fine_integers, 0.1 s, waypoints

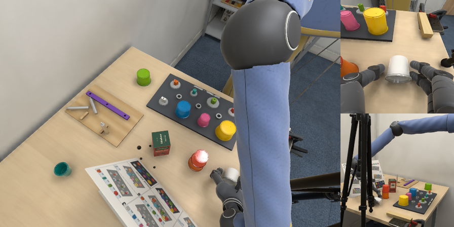R 680 -375 32, -62 30 -73, 44 90 0, 63, tips 0 -43 177, 15 42 178, -15 42 178. Base. Camera 831 -668 783, -49 4 -87, -5 100 7
68018,-37544,3171,-5370,-23365,-2117,6260,0,-4322,17666,1517,4172,17803,-1517,4204,17824,0,0,0

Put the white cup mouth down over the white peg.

67410,-37372,3571,-6131,-26842,-1279,6615,0,-4499,17667,1517,4407,17804,-1517,4442,17824,5,3,12
